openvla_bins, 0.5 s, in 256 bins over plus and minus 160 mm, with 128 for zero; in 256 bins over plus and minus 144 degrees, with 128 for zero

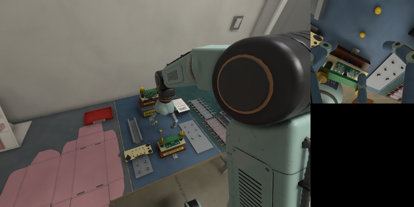R 44 93 652, 0 75 66, 92 -26 29, 89, tips 0 -57 147, 43 25 147, -44 25 147. Base. Camera 611, 0 -75 -66

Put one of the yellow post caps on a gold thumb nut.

120 153 159 128 92 96 89 128 140 123 115 121 117 141 121 117 128 128 128
